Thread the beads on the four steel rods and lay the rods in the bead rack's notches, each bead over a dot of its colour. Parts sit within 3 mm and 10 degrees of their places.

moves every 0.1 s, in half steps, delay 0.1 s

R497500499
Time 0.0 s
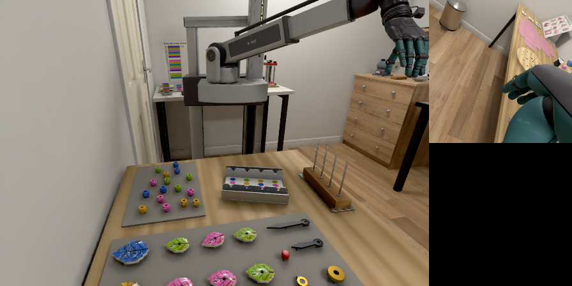C524 R635518413500600499498499400093t515490622i521603619m504605623r487605619l472601598e614475457

R497494499
R497480497e502480499
R498464496e502464499
R499454498e503454501
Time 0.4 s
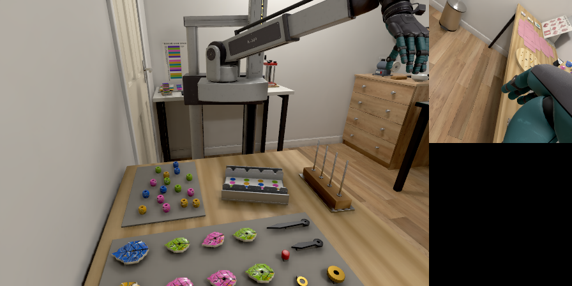C524 R635515412500600499498499400093t515490622i521603619m504605623r487605619l472601598e614474457

R497452499e502454499
R497454499e502454499
R497464497e502464499
R497478497e503478501
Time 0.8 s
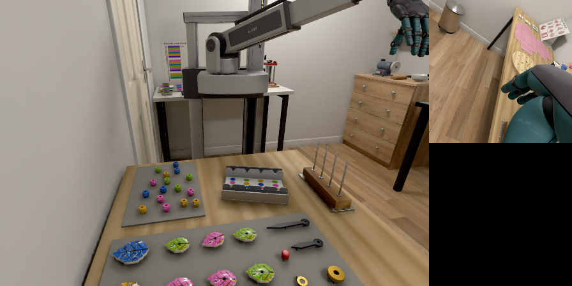C524 R635505413500600499498499400093t515490622i521603619m504605623r487605619l472601598e614463457

hold
hold
R499498498
R499498498
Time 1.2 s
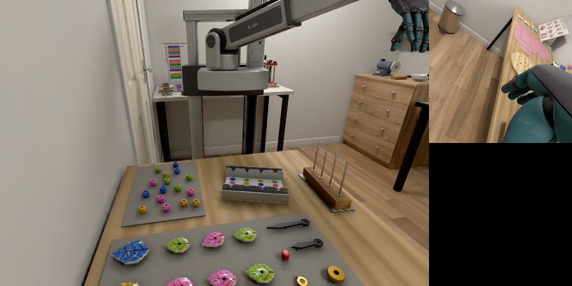C524 R635503412500600499498499400093t515490622i521603619m504605623r487605619l472601598e614461457

hold
Rm500499500
Ri498500500m500488501r500493502l500499501
Ri496500500m500458493r500469502l501484506
Ri495500500m501445481r502440484l505455503
Rm502451469r503438461l508440484
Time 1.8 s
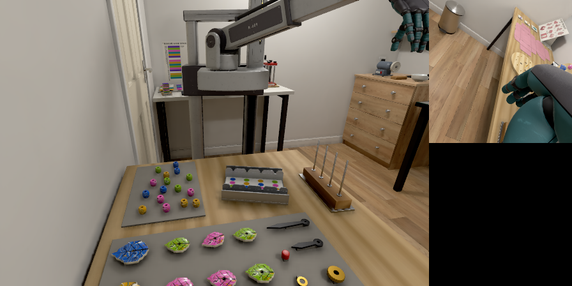C524 R635503413500600499498499400090t515490622i519603619m504587623r487594622l472597601e614461457

Rr501461458l508453470
Rm501490486r501487474l505477474
Rm501495492l503492484
Rm500497494r501499497l502498496
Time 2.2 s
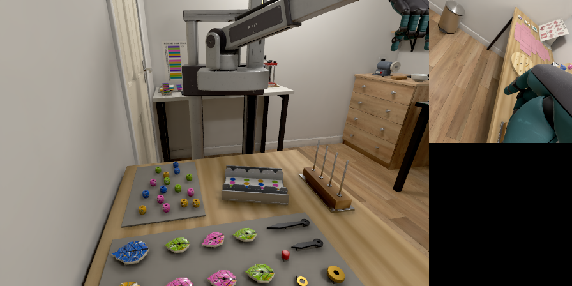C524 R635503413500600499498499400066t515490622i516603619m506539593r490532581l480535579e614460457

R487504495500504500500t500504500i500497501l502499494
R472514490502508499500t500507500i499494502m500500498
R452526484501514497500t500510500i499491502
R432536479501522497500t500510500i500490502
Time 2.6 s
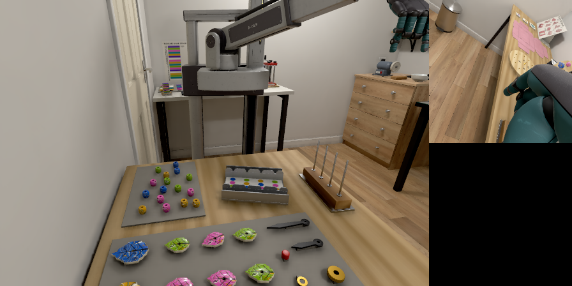C524 R633505412500600500495500400059t515494622i516600620m506536587r491531578l481533572e612462456

R419542474504528498500t500511500i500491502
R414546472504530498500t500511500i500495501
R412548473502530499500t500510500i500495501
R410548473502530499500t500507500i500493501
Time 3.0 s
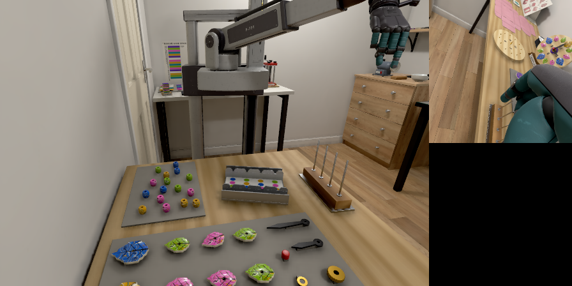C524 R616514407502600501476502403041t515507622i515589622m506536587r491531578l481533571e602469452

R412546473502530499500t500506500i500491501
R412548473501530502500t500504500i500489500
R412548473501530502500t500504500i500490500
R412548473503530501500t500505500i500492500
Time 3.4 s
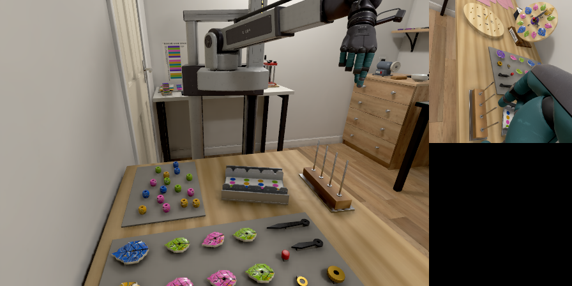C524 R597525401503600502455503411027t515516622i515579623m506536587r491531578l481533571e590478446

R412546473501532502500t500506500
R412548473501532502500t500507500i500496500
R413546474501530502500t500498499i500494499
R413548474501530502500t501510497i502484497m500499497r500499497l501499498
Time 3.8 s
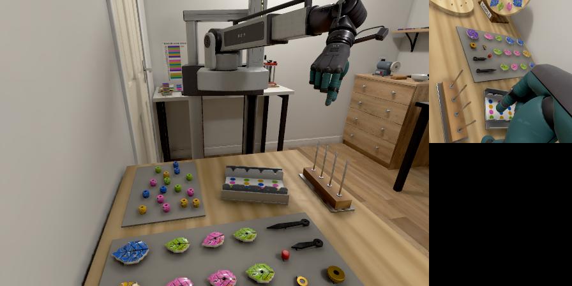C524 R578535396504600502435504424017t515522622i515571623m506536587r491531578l481533571e579487439

R412548473499532503500t500502500i500501500m500500499r500501500l501500500
R412548473499532503500t500503500i499500500r500501500
R415546474499530503500t501509498i501493499m500499498r500500497l501500498
R417544475500530504500t501516495i502484496m500498496r500499496l502499496
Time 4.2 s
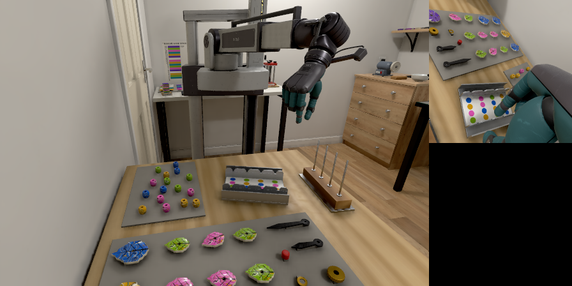C524 R557547389503600501417503444009t515526621i516565622m506536586r491532578l482532570e565498429

R423542479500528504500t499497501i499507501m500500502r500500501l500500501
R435536480499524503500t499491503m500501503r500500502l500501502
R450528485499518503500
R462518488499512503500r500500501l500500502
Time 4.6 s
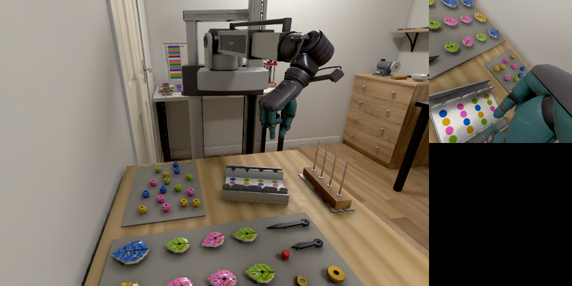C524 R543555385501600500408501460006t515529621i515565623m506536586r492531577l482532569e558504423

R477510492500506500500
R489504496500504500500
Rl501500500
hold
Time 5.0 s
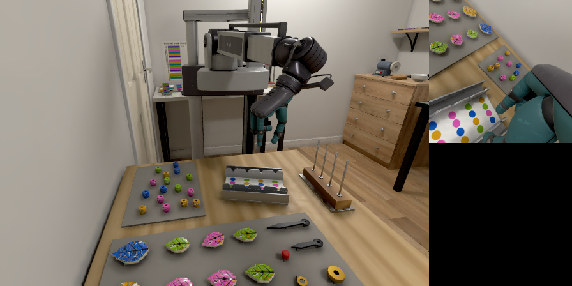C524 R537558383501600500406501466012t515525622i515569623m506536586r492531578l481532571e554507420

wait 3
R497500499
hold
hold
R477506492500496496500
R454512485501492491500
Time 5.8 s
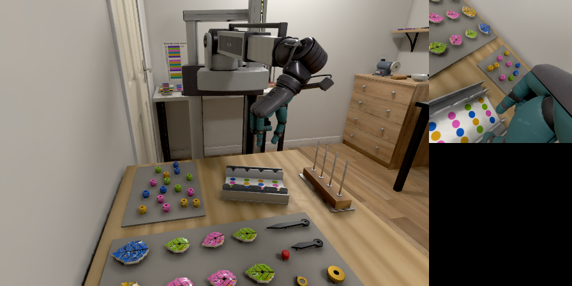C524 R537558383501600500406501466012t515525622i515569623m506536586r492531578l482532570e555507420

R431518477498488486500
R414522472495486483500
R402524470492486482500
R399526467490486482500
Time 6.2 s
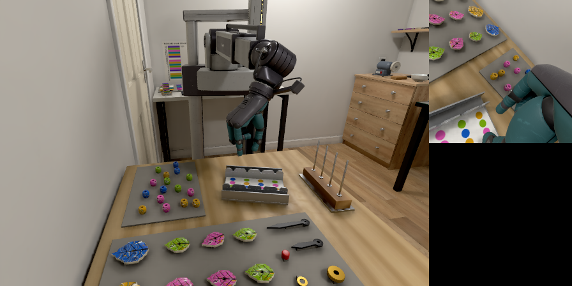C524 R522563378512599499410510457012t515525622i515569623m506536586r492531578l482532570e538508419

R399526467487486484500
R400528469486486487500
R400528469483488490500
R401526468482490493500
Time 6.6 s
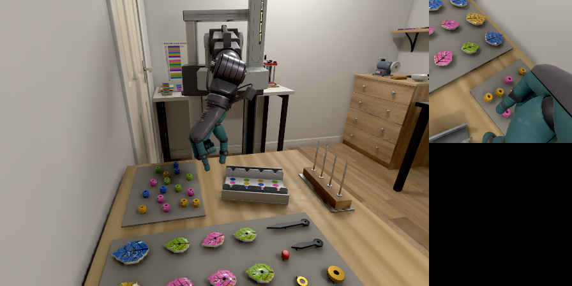C524 R500568371524597492417516447012t515525622i515569623m506536586r492531578l482532570e513513418

R401528468481490495500
R401528468479490496500
R405528471480492498500
R412524473478494501500
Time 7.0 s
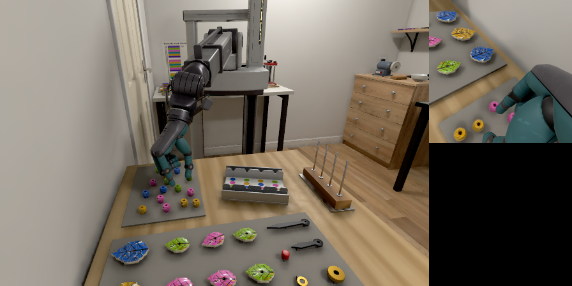C524 R479574364529594480422511438012t515525622i515569623m506536586r492531578l482532570e492521418

R424522476482496503500
R439518480486498504500
R457514486488500503500
R472510490492500501500
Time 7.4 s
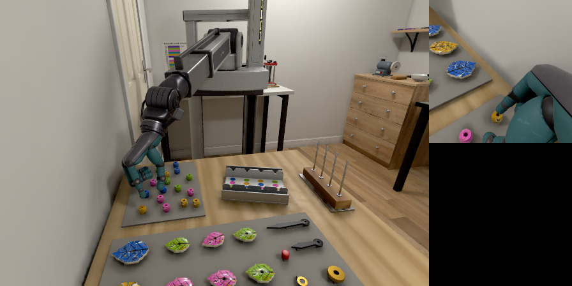C524 R464578359528591470424502435012t515525622i515569623m506536586r492531578l482532570e477528418

hold
hold
R500500500
hold
R499502498
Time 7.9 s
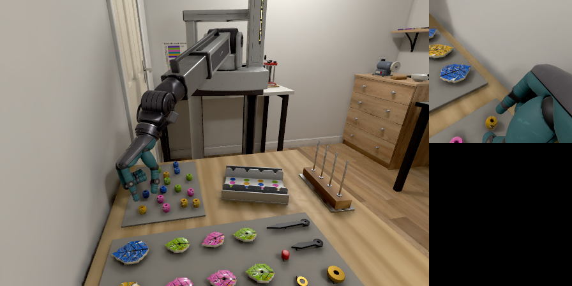C524 R461579358528591468424500435012t515525622i515569623m506536586r492531578l482532570e474530418

R496510491
R494520485
R492526486
R493526490
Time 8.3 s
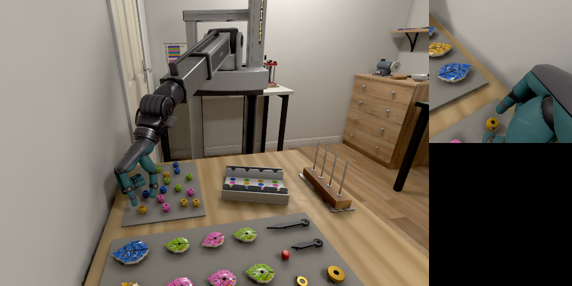C524 R460582356528591468424500435012t515525622i515569623m506536586r492531578l482532570e473532416

R498524494
R499518498
hold
R499502498
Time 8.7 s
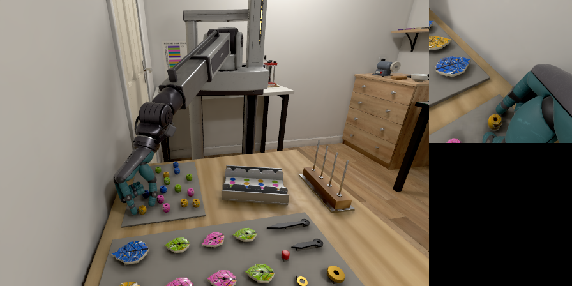C524 R460587355528591468424500435012t515525622i515569623m506536586r492531578l482532570e472537415

hold
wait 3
Rt500504500i501494500
Rt500508500i501493499
Rt500505500
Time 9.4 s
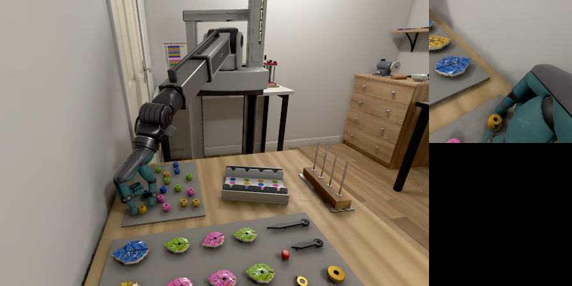C524 R460587355528591468424500435009t515527622i515566623m506536586r492531578l482532570e472537415

Rt500505500
Rt500505500i500501500
Ri499500500
Rt500501499i499503500
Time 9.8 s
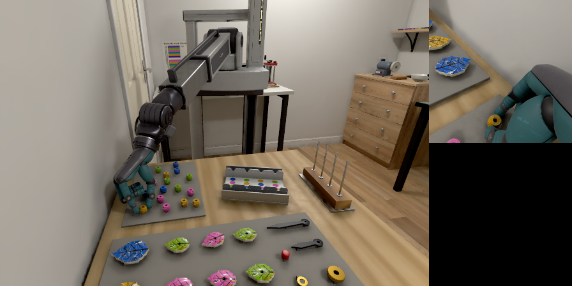C524 R460587355528591468424500435001t515533622i516564622m506536586r492531578l482532570e472537415

Rt500504498i500497500m500499498r500499498l501500499
Rt501508496i502491498m500498496r500499496l501499496
Rt501510496m500498496l502499496
R500490500t501510496i501491498m500498496r500499496l502499496
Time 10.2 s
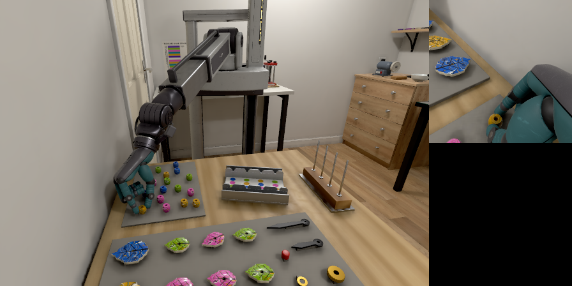C524 R460587355528591468424500435000t515536621i516563622m506535584r492530576l482531568e472537415

R503470501t501510497m500498496r500499496l502500496
R515454504502502499500m500499496r500499496l501499496
R536446513505504496500t501509497m501499496r500499496l501499496
R559448520507508495500m501499496r500499496l500500497
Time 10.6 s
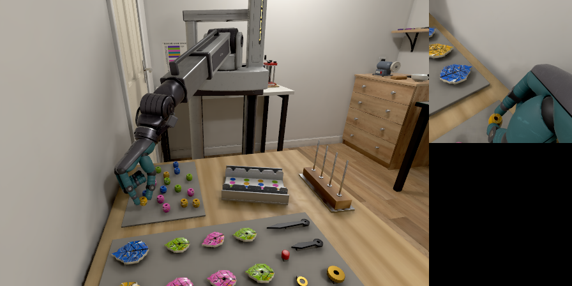C524 R462580356528591468423501436000t515537621i516564622m506533579r492529572l484530562e474532415

R577456528508510494500m500499496r500499496l500500497
R590466531510512493500m500499496r500499496
R592472532510512493500t502508497m500499496r500499496l500501498
R592472532509512496500
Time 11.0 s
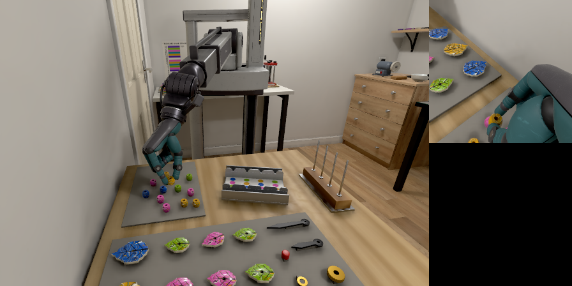C524 R480570363529591471418508443000t515537621i516564622m507532574r492528568l483530559e488521419

R594472531509514496500m500500497r500500497l500501499
R595474533508514499500
R595474533506514499500
R595476533504514500500
